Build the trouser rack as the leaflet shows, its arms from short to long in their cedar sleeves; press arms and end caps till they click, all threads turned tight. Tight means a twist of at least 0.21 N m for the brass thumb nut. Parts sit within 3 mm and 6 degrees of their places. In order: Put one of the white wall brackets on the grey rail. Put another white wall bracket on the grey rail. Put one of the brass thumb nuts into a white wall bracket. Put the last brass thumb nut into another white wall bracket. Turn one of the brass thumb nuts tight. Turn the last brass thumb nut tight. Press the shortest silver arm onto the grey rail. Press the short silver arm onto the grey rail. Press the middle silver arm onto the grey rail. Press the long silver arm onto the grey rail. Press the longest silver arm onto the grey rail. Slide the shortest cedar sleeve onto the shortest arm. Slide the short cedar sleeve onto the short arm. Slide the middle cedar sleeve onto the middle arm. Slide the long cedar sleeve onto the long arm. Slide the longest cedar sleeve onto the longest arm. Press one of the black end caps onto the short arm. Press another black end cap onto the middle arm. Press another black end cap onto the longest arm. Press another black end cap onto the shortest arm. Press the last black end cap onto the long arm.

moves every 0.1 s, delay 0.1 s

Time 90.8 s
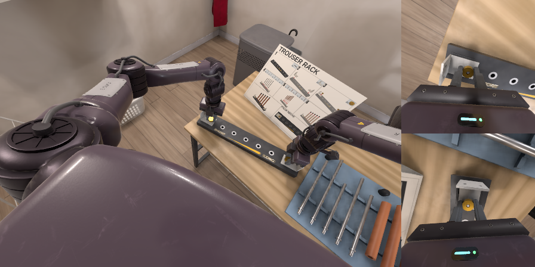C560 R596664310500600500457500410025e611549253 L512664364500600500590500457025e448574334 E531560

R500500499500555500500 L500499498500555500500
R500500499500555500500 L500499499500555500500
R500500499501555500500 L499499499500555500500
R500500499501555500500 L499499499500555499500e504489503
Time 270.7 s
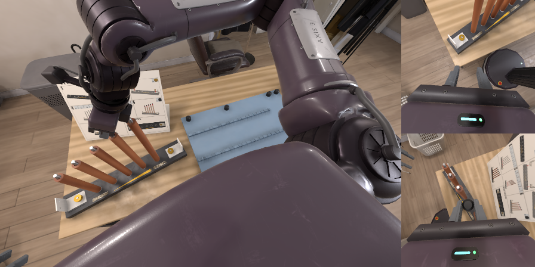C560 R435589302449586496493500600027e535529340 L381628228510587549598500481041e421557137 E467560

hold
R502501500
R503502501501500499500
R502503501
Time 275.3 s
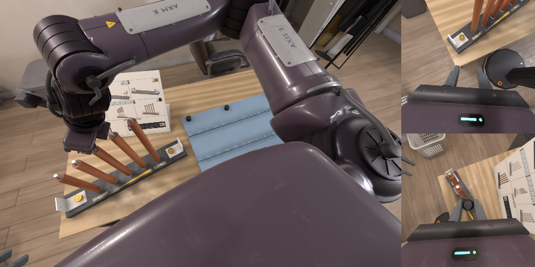C560 R422596293450586496493500600027e519530336 L381628228510587549598499481041e422557137 E467560

R501505499
R501505499
hold
hold
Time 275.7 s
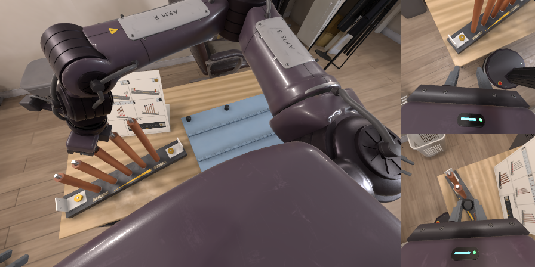C560 R422599293450586496493500600027e519532336 L381628228510587549598499481041e422557137 E467560

hold
R502503500
R502506500
R501507499
R501506499
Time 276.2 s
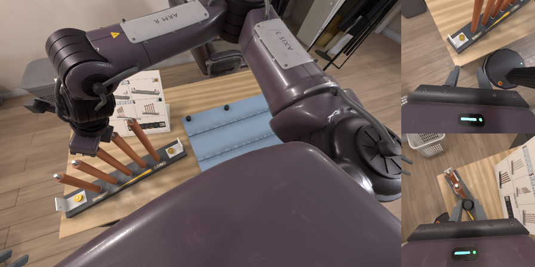C560 R422600293449586496493500600027e519533337 L381628228510587549598500481041e422557137 E467560

R502508499
R502510500
hold
hold
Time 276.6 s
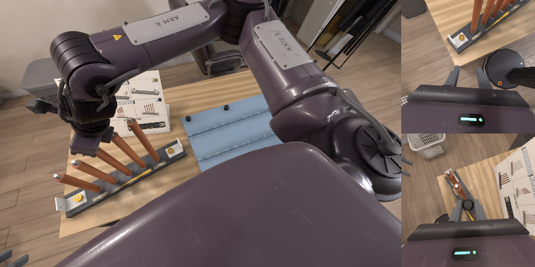C560 R421600294448585496493500600027e518534337 L381628228510587549598500481041e421557138 E467560

R502507500
R502504500
R502500499
R502497499
hold
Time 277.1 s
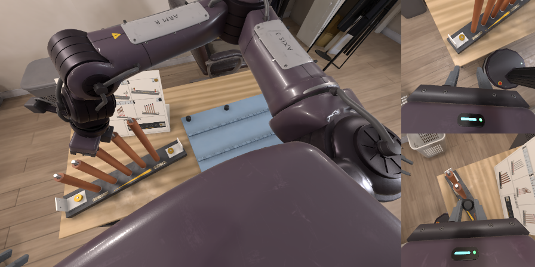C560 R422600293450586496493500600027e519533337 L381628228510587549598499481041e422557137 E467560

R502497499
hold
hold
R501494500e499493498
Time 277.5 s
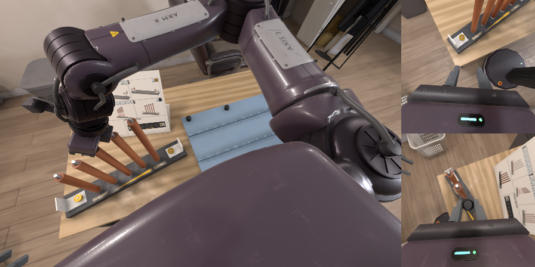C560 R422600293450586496493500600027e519533336 L381628228510587549598500481041e422557137 E467560

R501489499
R497488496
R490490493501500500500
R480496488
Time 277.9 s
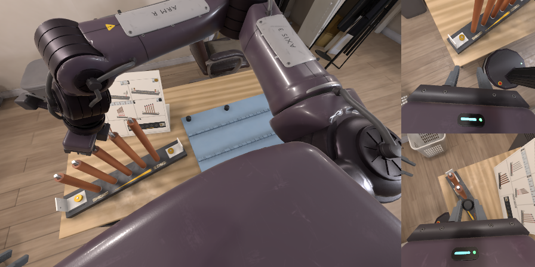C560 R421596293450586496493500600027e518530336 L381628228510587549598500481041e422557137 E467560

R474503483
R476510484
R482514488
R492513494
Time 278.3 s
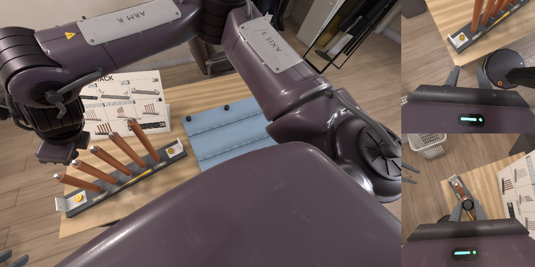C560 R410598286450587497493500600027e505531329 L381628228510587549598499481041e422557137 E467560

R499509498
R501504500
hold
hold
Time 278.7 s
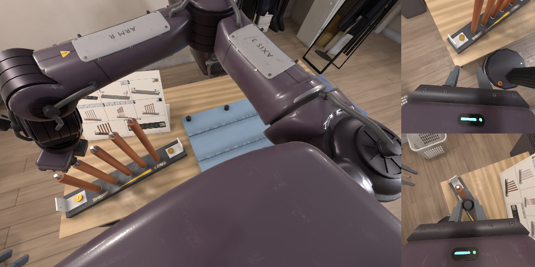C560 R408602285450586497493500600027e504533329 L381628228510587549598500481041e422557137 E467560

hold
R502500499
R502501499
R502503499
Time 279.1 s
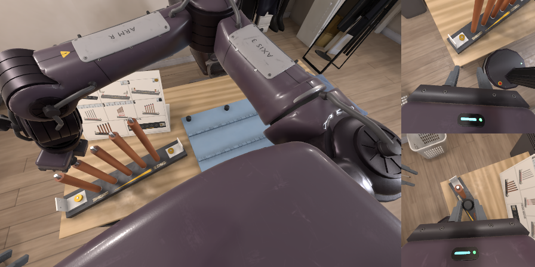C560 R408602285450586497493500600027e504533329 L381628228510587549598499481041e422557137 E467560

R501505500
R501505500
R502504500
R502503499
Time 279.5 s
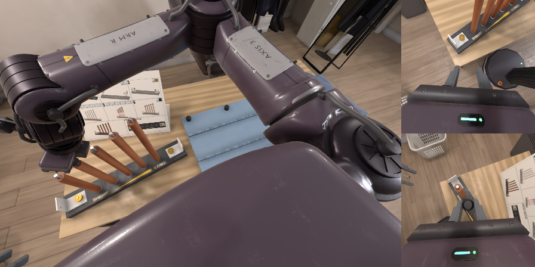C560 R408604285450586497493500600027e504534329 L381628228510587549598500481041e422557137 E467560

R502501499499500500500e498498498
hold
hold
R502498499500500500500
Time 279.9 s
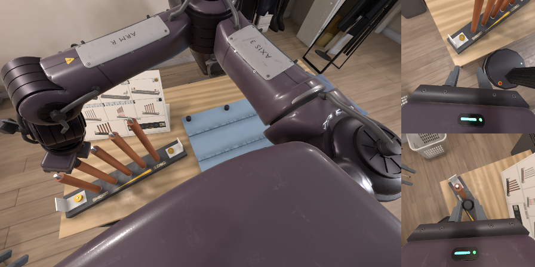C560 R408605285450587496493500600027e504534329 L381628228510587549598499481041e422557137 E467560

hold
R501501499
R501504499
R502506499
R502507499
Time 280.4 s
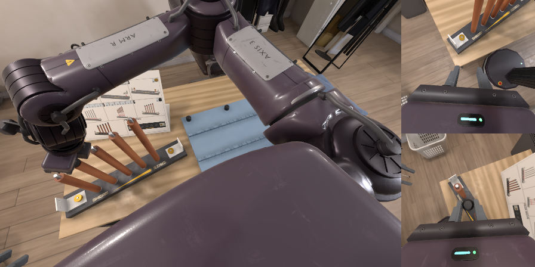C560 R408606285450586496493500600027e503534329 L381628228510587549598500481041e422557137 E467560

R502508499
R502511499
R502512499
R502511499
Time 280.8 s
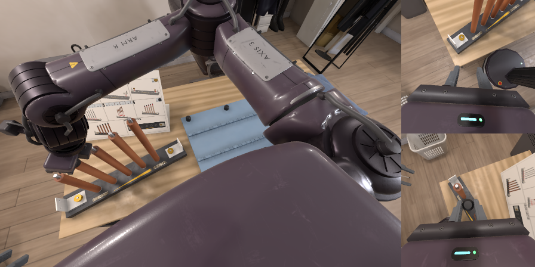C560 R407606285449586497493500600027e503535329 L381628228510587549598500481041e421557137 E467560

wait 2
R502507499
R502504499
R502500499
R502497499
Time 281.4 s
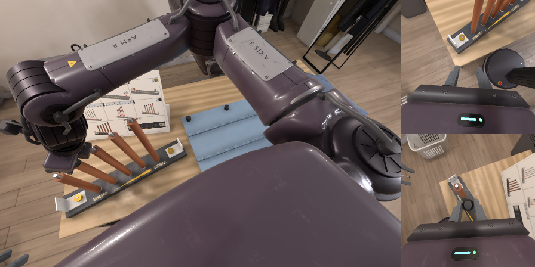C560 R408606285449586496493500600027e503535329 L381628228510587549598499481041e421557137 E467560

R502496499
hold
hold
R502497499
R502499499500500500514
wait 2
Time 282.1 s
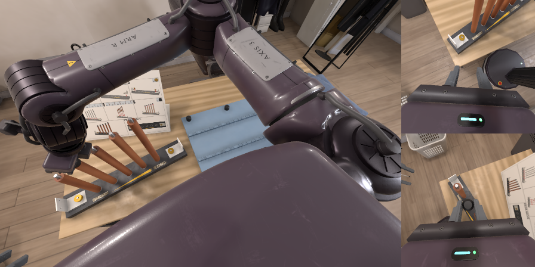C560 R408606285450587497493500600027e504535328 L381628228510587549598500481041e422557137 E467560

hold
hold
hold
hold
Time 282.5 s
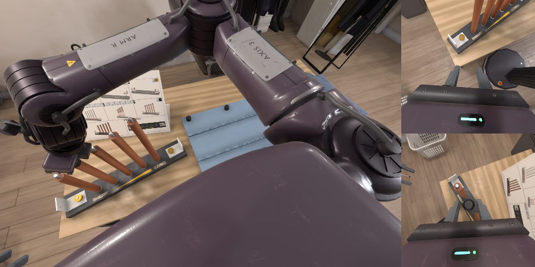C560 R408606285450587496493500600041e503535329 L381628228510587549598499481041e422557137 E467560

hold
hold
R502493499
R502485499
R502476501
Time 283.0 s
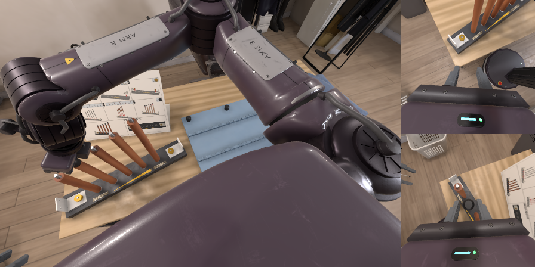C560 R408604284450587496493500600041e504534329 L381628228510587549598499481041e422557137 E467560

R504469505e505484499
R510467512500501500500e513482503
R518470521500503500500e520485507
R527476532500507500500e529490512
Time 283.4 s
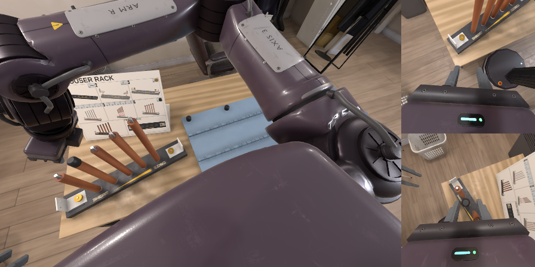C560 R412590290450587498495500600041e510526331 L381628228510587549598499481041e422557137 E467560

R536484540500511500500e537495515
R542491544500512500500e543499516
R545498544500512500500e546504515
R546504542500512500500e547507512
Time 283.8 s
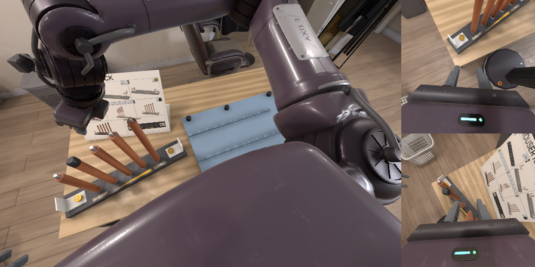C560 R426585307450586505510500599041e524525336 L381628228510587549598499481041e422557137 E467560

R547508540500512500500e548510509
R549510539500512500500e548511505
R550512538500511499500e550512502
R550513537500511500500e549514497
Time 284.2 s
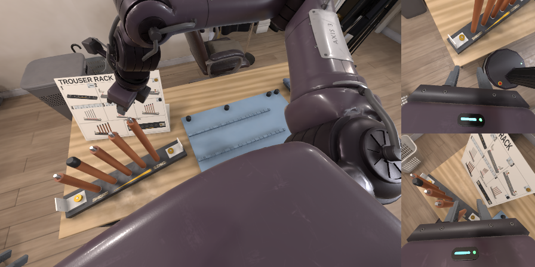C560 R447589325452586514528500596041e546529341 L381628228510587549598499481041e422557137 E467560

R550514535500511500500e550514493
R551515534500511500500
R551515533500510500500
R551517532500510499500
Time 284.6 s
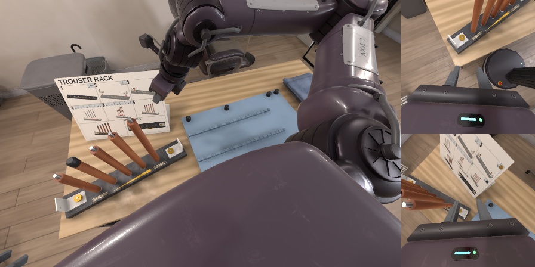C560 R471597343455586522545501589041e575538336 L381628228510587549598499481041e421557137 E467560

R552517532500510499500
R552517531500510500500
R552518530501510500500
R553518530501510500500
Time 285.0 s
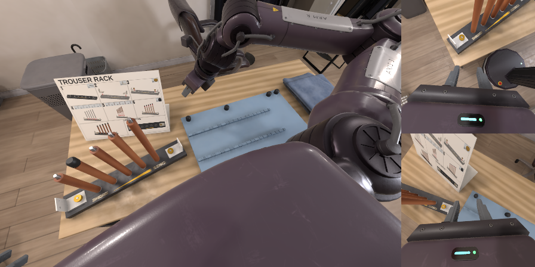C560 R493605357459586529558500581041e594545325 L381628228510587549598500481041e421557137 E467560

R553518529500510500500
R553518528500510500500
R553519528500509500500
R553519527500509500500
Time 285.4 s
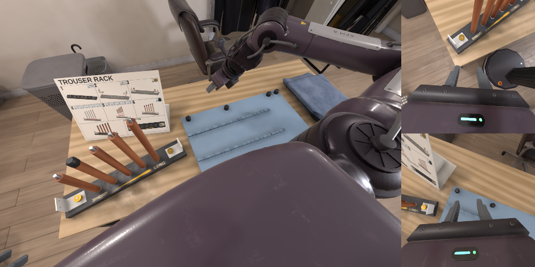C560 R513612369463586534568501573041e604548315 L381628228510587549598500481041e421557137 E467560

R553518527500510500500e514504477
R553518527501510500500e511505481
R553518526501509499500e508504484 Le500503501
R554518525500509500500 Le498497501
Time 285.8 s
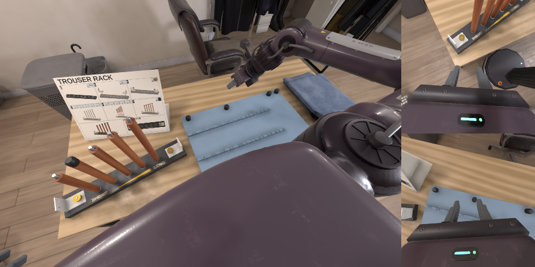C560 R539621383469587539579500561041e612550303 L381627228510587549598500481041e421558137 E467560

R554518526500510500500
R554520525500510499500
R553518525501510500500
R553518525500510500500
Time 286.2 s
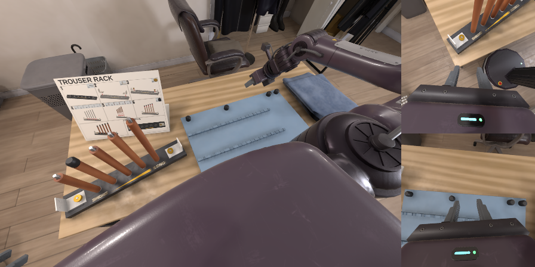C560 R560629394475587543586500550041e612550301 L381628228510587549598500481041e420557137 E467560

R554518525500510500500
R554519525501510500500
R553519525501511499500
R551518524500512499500
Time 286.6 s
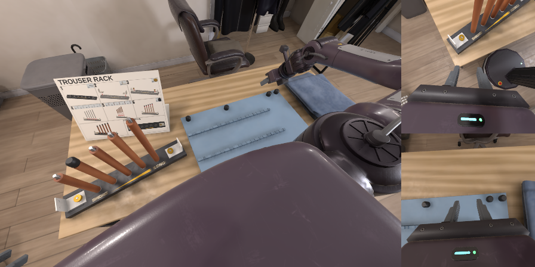C560 R586639408483587547594500534041e609550306 L381628228510587549598500481041e420557137 E467560

R547518524500512500500
R543520522500512500500
R538521520501512500500
R529521516501511500500
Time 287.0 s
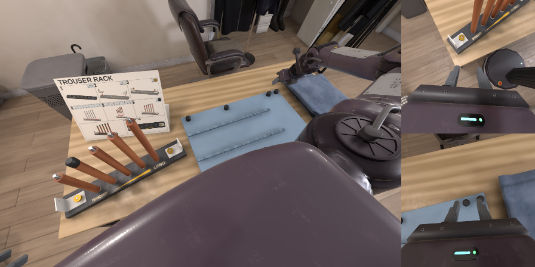C560 R606648418491587549599501517041e601552317 L381628228510587549598500481041e420557137 E467560

R520521512500511500500
R510518506500508500500
R502512501501505500500
R500505499
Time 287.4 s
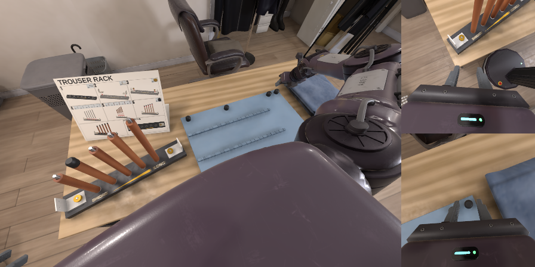C560 R612656421496587549600501506041e595556323 L381628228510587549598500481041e421557137 E467560

hold
R499499499
hold
hold
hold
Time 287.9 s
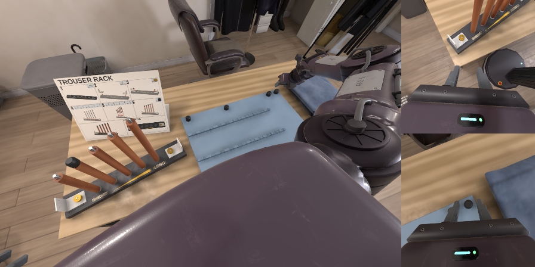C560 R612657422497586550600501505041e595557323 L381628228510587549598500481041e421557137 E467560

R499498499
R498498498
Re499496501
hold
hold
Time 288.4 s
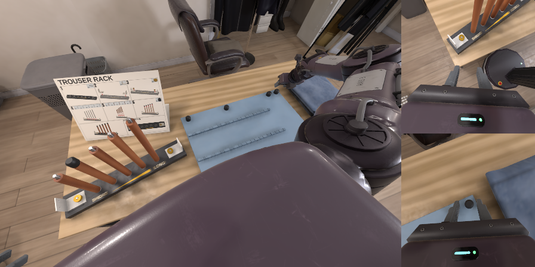C560 R611657421497587550600501505041e595556323 L381628228510587549598500481041e420557137 E467560

hold
R501505500499500499500
R502512500
R501520500500500499500
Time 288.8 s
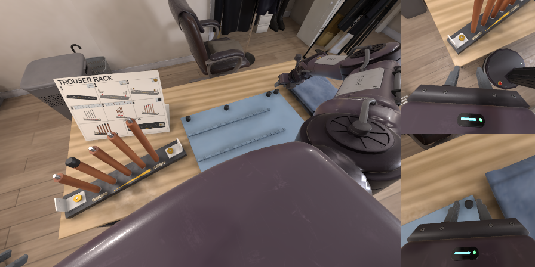C560 R611658422498587550600500505041e594557324 L381628228510587549598500481041e420557137 E467560

R501524500
R499520499
R500512499
R500505499
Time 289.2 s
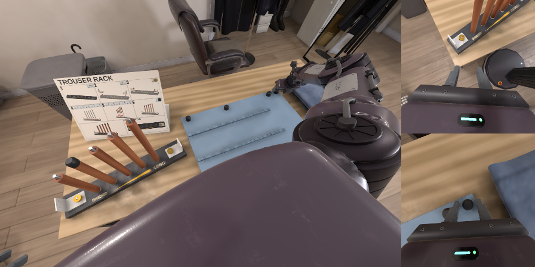C560 R612667422498587549600499505041e588565327 L381628228510587549598500481041e421557137 E467560

hold
hold
R500499499500500500460
hold
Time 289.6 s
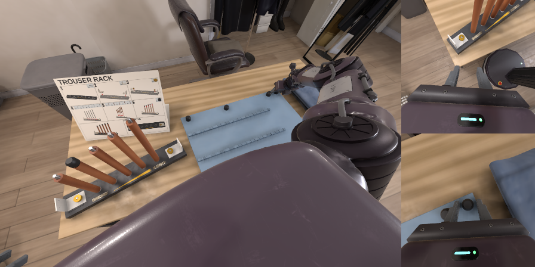C560 R612669422498587550600499505041e587567327 L381628228510587549598500481041e421557137 E467560

hold
hold
hold
hold
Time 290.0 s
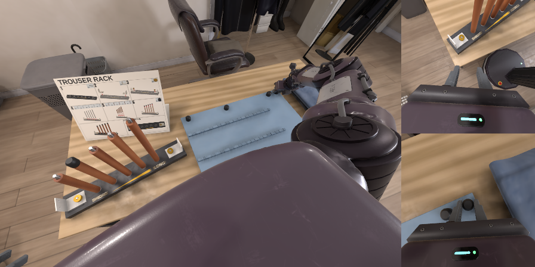C560 R612669422498587549600499505027e587567327 L381628228510587549598500481041e421557137 E467560

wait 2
R500492498
R499486498
R499482499500499500500
R495482499500496500500
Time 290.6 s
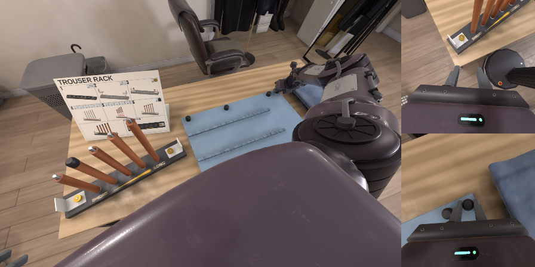C560 R611665422498587549600499505027e590562326 L381628228510587549598500481041e421557137 E467560

R484484497500492500500
R470487495500489500500
R456489492500486500500
R446489489500485501500
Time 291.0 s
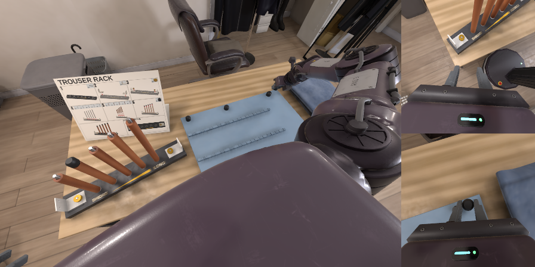C560 R602659421492587549598499518027e595556323 L381628228510587549598500481041e420557137 E467560

R441488485500485501500
R440487482500485500500
R442486479500486500500
R443485477500486501500
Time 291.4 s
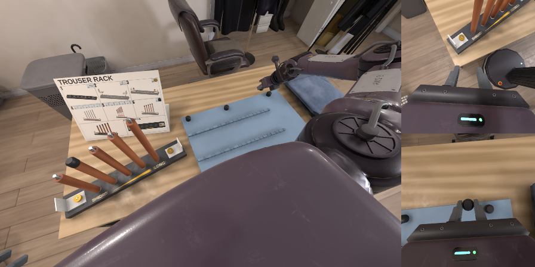C560 R580655415482587546593499537027e599552319 L381628228510587549598500481041e421557137 E467560

R445484475500487501500
R446483473499487500500
R447481471499487500500
R448480470500488500500
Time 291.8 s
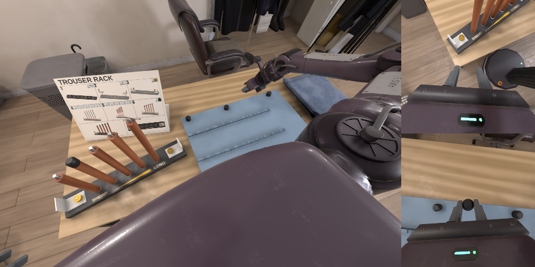C560 R552647402472587541582499558027e604551315 L381628228510587549598500481041e421557137 E467560

R450478469500488500500
R452477468500488500500
R452477467500488501500
R453476466499489501500
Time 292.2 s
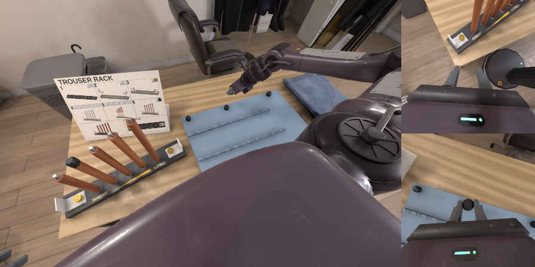C560 R530638388465587535570499572027e604550314 L381628228510587549598500481041e421557137 E467560

R455474465499489500500
R456473464500489500500
R457473464500489500500
R457472464500489500500e487493515 Le498500500
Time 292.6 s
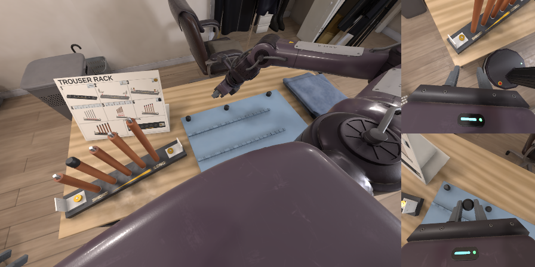C560 R511626372459587529557499582027e602549317 L381628228510587549598500481041e421557137 E467560

R459471464499490500500
R460469463499490500500
R461470461499490500500
R461469462500490501500
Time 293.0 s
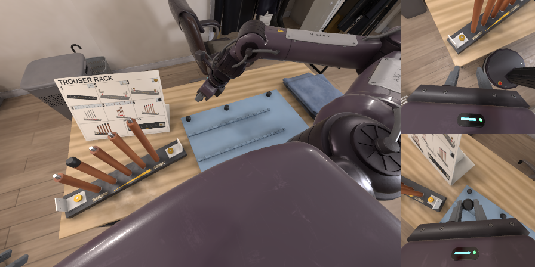C560 R495615358456587522545500589027e596546323 L381628228510587549598500481041e421557137 E467560

R462469463500490501500
R463468462500490500500e467481521
R463467462500490500500e464475519
R463467462500489500500e462473516
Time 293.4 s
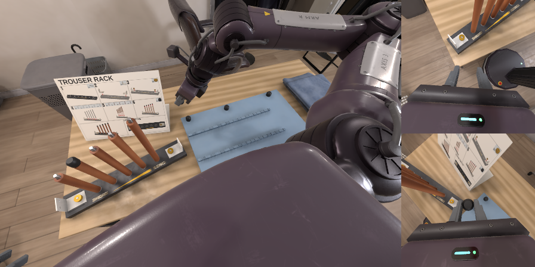C560 R478601341453587516531500595027e584540332 L381628228510587549598500481041e421557137 E467560

R464467462499489500500e460474513
R464467462499489500500e459475510
R467470465500489501500e462478506
R471473468500489501500
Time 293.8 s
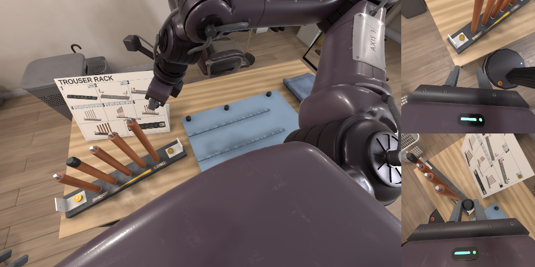C560 R462587324452587507515500599027e567529337 L381628228510587549598500481041e421557137 E467560

R476479474500490500500
R481486480500490500500
R489493488499492501500
R496499494499494501500
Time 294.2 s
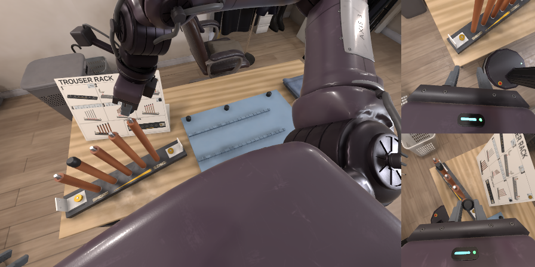C560 R450578311451587499497500600027e553522338 L381628228510587549598499481041e422557137 E467560

R500501498500496501500
hold
R501500499500500500500
hold
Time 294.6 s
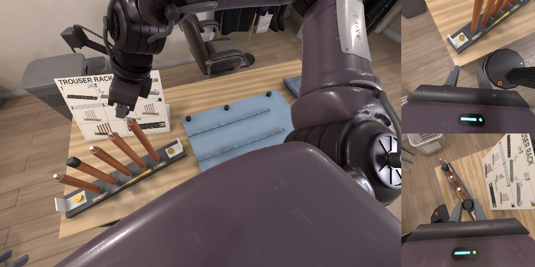C560 R449578310450587496493500600027e552523338 L381628228510587549598500481041e421557137 E467560

hold
R502503500
R503507500
R503508500
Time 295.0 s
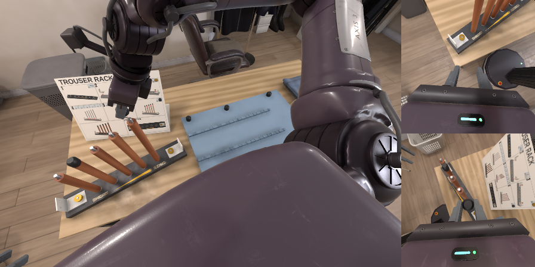C560 R449579310451587496493500600027e553523339 L381628228510587549598499481041e421557137 E467560

R502508500
R502508499
R502508499
R502507500
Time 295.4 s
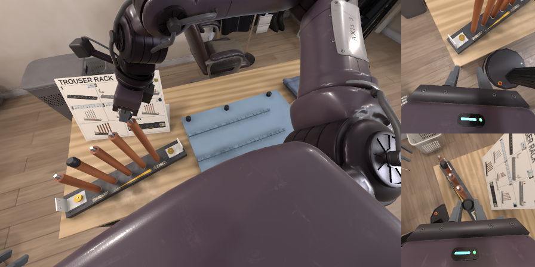C560 R449583310451587496493500600027e553525339 L381628228510587549598500481041e421557137 E467560

R502506500
R502505500
R502504500
R501502499
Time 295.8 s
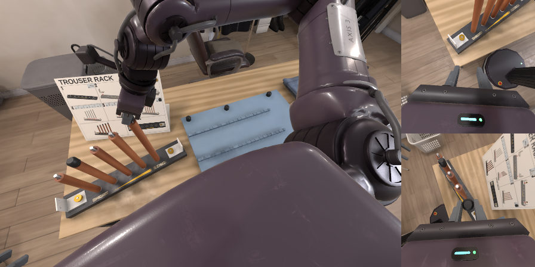C560 R449586310451587496493500600027e553527340 L381628228510587549598500481041e421557137 E467560

Re499497499
hold
hold
hold
